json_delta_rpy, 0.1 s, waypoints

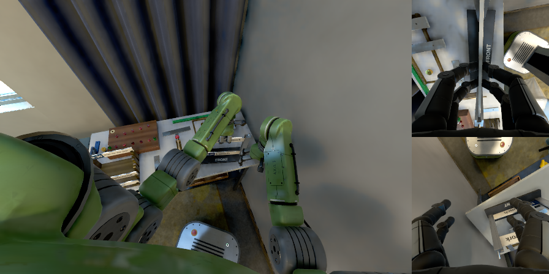R 443 -94 232, 0 0 -100, 0 100 0, 104, tips 18 -60 147, 18 60 146, -18 60 146, -18 -60 146. L 551 73 191, 0 0 -100, -93 -37 0, 0, tips 18 8 146, 18 -8 146, -18 -8 146, -18 8 146. Base. Camera 99 21 897, 52 17 -84, 31 -95 0

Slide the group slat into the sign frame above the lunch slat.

{"right": {"position": {"x": 0.8, "y": -0.4, "z": -0.3}, "thumb": {"thumb_x": 0.0, "thumb_y": 0.4, "thumb_z": 0.3}, "index": {"index_x": 0.0, "index_y": 0.4, "index_z": -0.1}, "middle": {"middle_x": 0.0, "middle_y": 0.4, "middle_z": -0.1}, "ring": {"ring_x": 0.0, "ring_y": -0.4, "ring_z": -0.1}}, "left": {"position": {"x": 0.6, "y": -0.2, "z": -72.3}, "rotation": {"roll": 0.0, "pitch": -0.2, "yaw": -0.1}, "thumb": {"thumb_x": 0.0, "thumb_y": -14.3, "thumb_z": -7.2}, "index": {"index_x": 0.0, "index_y": 21.6, "index_z": -11.7}, "middle": {"middle_x": 0.0, "middle_y": 20.7, "middle_z": -10.9}, "ring": {"ring_x": 0.0, "ring_y": -21.6, "ring_z": -11.7}}, "base": {"forward": 0.2, "left": 0.1, "turn_left": 0.0}}
